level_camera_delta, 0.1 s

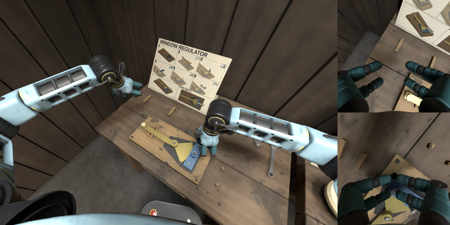R 148 521 241, 0 100 0, 6 0 -100, 7, tips 19 -12 109, 19 12 109, -19 11 109, -19 -13 113. L -179 425 469, 12 87 48, 99 -8 -11, 40, tips 19 28 112, 19 -28 112, -19 -28 112, -19 28 112. Base. Camera 1370, 0 77 63, 100 0 0

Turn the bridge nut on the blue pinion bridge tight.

R497499509500433499500i500500500m500500500r500501498 L500500500500500500499t500501500i500500500m500499500r500500500 B500500500
